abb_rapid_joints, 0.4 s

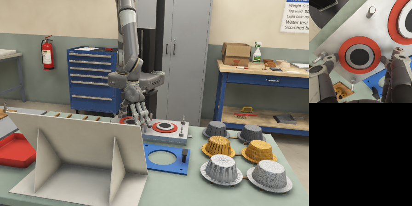R joints -26 22 12 129 -18 34 -31, 385 248 61, 1 0 -100, 38 93 1, 120, tips 0 -75 176, 30 101 174, 0 69 178, -30 101 174. Torso joints 780. Base. Camera 1376 878 549, -84 -43 -32, -47 88 4
MoveAbsJ [-26.0,22.1,12.4,129.0,-18.2,34.0,-30.9], vmax, fine, tool0;
g_MoveTo 120.3;
Set_thumb [0.0,-74.8,176.0];
Set_index [30.3,101.3,174.4];
Set_middle [0.0,68.8,178.5];
Set_ring [-30.3,101.3,174.4];
Set_torso [780.2];
Set_base [0.0,0.0,0.0];

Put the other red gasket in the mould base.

MoveAbsJ [-26.2,22.7,12.2,129.1,-18.3,33.1,-30.3], vmax, fine, tool0;
g_MoveTo 105.8;
Set_thumb [0.0,-64.8,177.2];
Set_index [30.3,107.6,169.6];
Set_middle [0.0,53.9,179.3];
Set_ring [-30.3,107.6,169.6];
